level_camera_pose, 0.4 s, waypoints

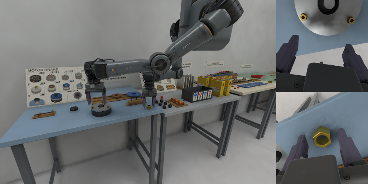R 78 370 848, 0 100 0, -98 0 -17, 56. L -245 293 720, -1 99 12, 100 1 2, 82. Base. Camera 1238, 0 31 95, 100 0 0
R520593462500600500402500483056 L439573430499599512600501502082 B500500500

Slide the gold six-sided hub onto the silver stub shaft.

R519593462500600500401500483056
